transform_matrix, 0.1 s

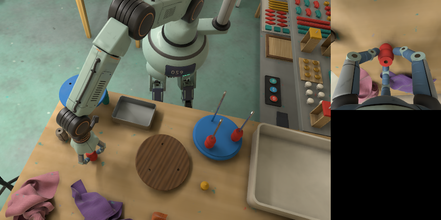R 448 -412 55, 0 0 -100, 82 57 0, 36, tips 0 -24 147, 23 14 146, -23 13 146. Base. Camera 828 -226 962, -51 12 -85, 13 99 6
matrix: -0.573 0.819 0.003 0.448 0.819 0.573 0.002 -0.412 0.000 0.004 -1.000 0.055; gripper: 0.036; thumb: 0.000 -0.024 0.147; index: 0.023 0.014 0.146; middle: -0.023 0.013 0.146
base: 0.000 0.000 0.000

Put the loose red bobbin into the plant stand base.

gripper: 0.028; thumb: 0.000 -0.022 0.147; index: 0.018 0.010 0.146; middle: -0.021 0.012 0.146
